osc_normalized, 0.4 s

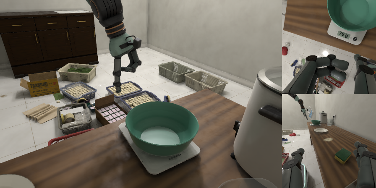R 379 -351 152, 42 88 -20, 91 -41 12, 126, tips 0 -75 146, 12 74 147, -12 74 147. L 359 691 149, 16 30 -94, 24 -94 -26, 36, tips 0 75 145, 12 22 98, -12 22 98. Camera 856 384 402, -72 49 -48, 55 83 2

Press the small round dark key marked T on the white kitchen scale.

[0.001, -0.002, -0.001, 0.000, 0.000, 0.000, -1.00, 0.000, 0.000, 0.000, 0.000, 0.000, 0.000, 0.000, 0.000, 0.000, 0.070, -0.188, -0.146, 0.156, -0.369, 0.125, 0.42, 0.000, 0.000, 0.000, 0.000, 0.000, 0.000, 0.000, 0.000, 0.000]
